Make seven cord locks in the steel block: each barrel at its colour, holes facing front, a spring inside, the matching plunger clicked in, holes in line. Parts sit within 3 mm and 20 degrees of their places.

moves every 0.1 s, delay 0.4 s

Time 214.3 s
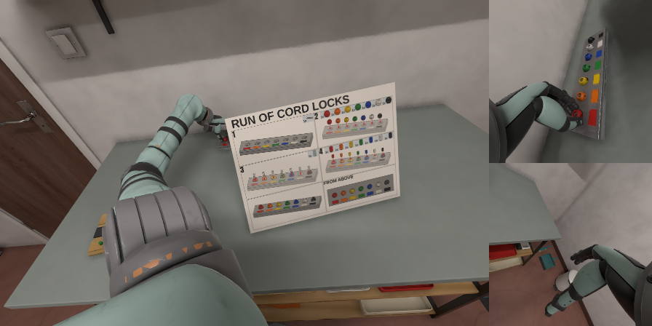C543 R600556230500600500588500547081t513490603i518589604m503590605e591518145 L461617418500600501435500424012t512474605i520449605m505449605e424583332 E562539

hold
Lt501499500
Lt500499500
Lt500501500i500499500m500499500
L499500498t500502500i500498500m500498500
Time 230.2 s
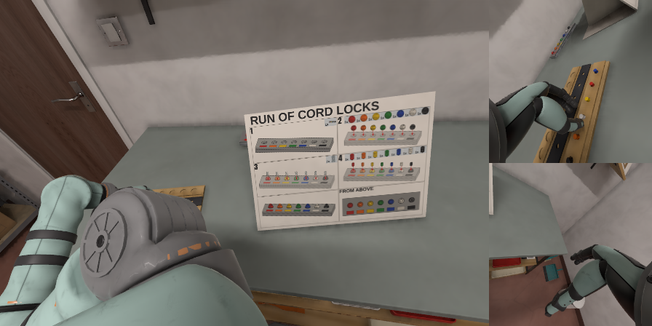C543 R600556231499600499588501547081t513490603i518589604m503590605e592520146 L413615336500600501443500418021t512477605i520444605m505444605e407587248 E562539

L499508501499501499500t500497499i500501500m500501500
L499509502t500497499
L500507501i500501500m500501500
L500504500t500499500
Lt500499500
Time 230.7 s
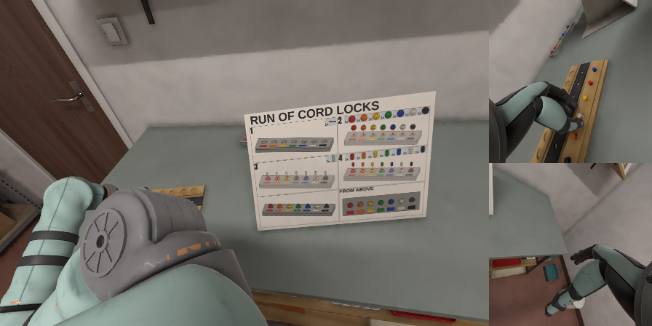C543 R600556231499600499588501547081t513490603i518589604m503590605e592520146 L413617336500600500443500418017t513475605i520445605m505445605e407588249 E562539

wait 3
Li500502500m501502500
L499499500i500501500m500501500
hold
L499499500
hold
hold
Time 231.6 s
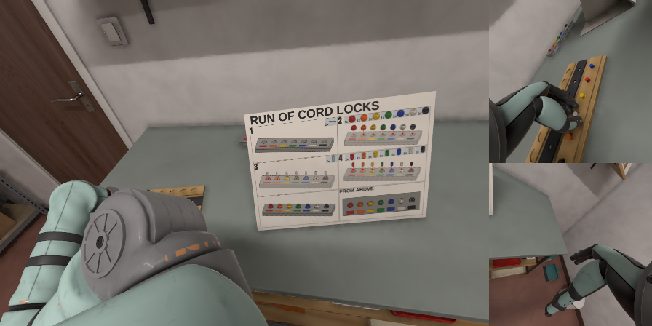C543 R600556231499600499588501547081t513490603i518589604m503590605e592520146 L413620336500600500443500418013t513473604i520447605m505447605e408589249 E562539

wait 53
L500497500
L500495500
L499491500
L500486500i500502500m500502500
L506479504500501500500t500497500i500505500m500505500e491490506
L515475510500503500500
L526480518500505500500t500496500i500505500m500505500
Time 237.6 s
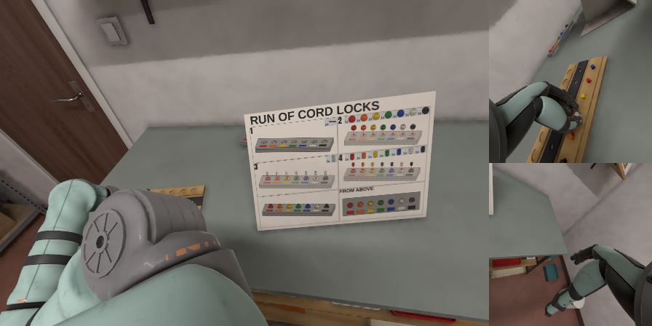C543 R600556231499600499588501547081t513490603i518589604m503590605e592520146 L413618336501600500443500418013t513473604i520448605m505447605e407589249 E562539

L536488525500506500500t500497500i500505500m500505500e489500533
L541494528500506500500t500497500i500505500m500505500
L543498528501506499500t500497501i499505500m500504500
L543499528501507499500t500496501
L543498528501507500500t500495500e501506547
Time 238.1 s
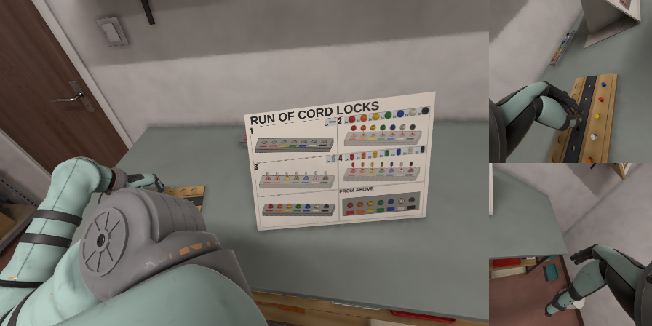C543 R601556231500600499588501547081t513490603i518589604m503590605e592520146 L422609343500600499438499421004t513470604i520453605m505453605e402583255 E562539

L543498528501506500500t500498499m500502499e505506549
L543499528500506499500t500498499m500501500e509507549
L542499528500506499500e513506549
L542498529501506500500e516503549
L543498528501507500500m500501499e519501548
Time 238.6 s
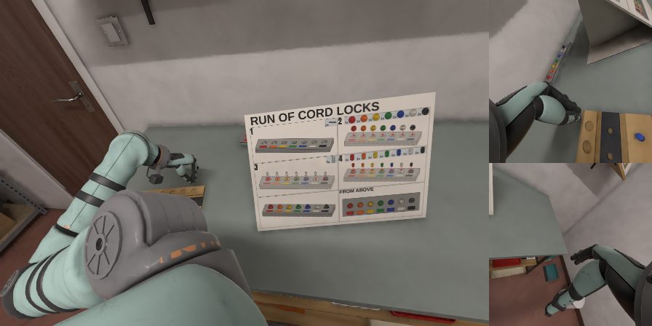C543 R601557231500600499588501547081t513490603i518589604m503590605e592520146 L448608360500600499428499430000t513465605i520457606m505458606e399586284 E562539

L542498528501507499500e522501545
L542498528501506499500e526500543
L543498528501506500500e528499541
L543498528501506500500e532498540
L542498528501506499500e534498536
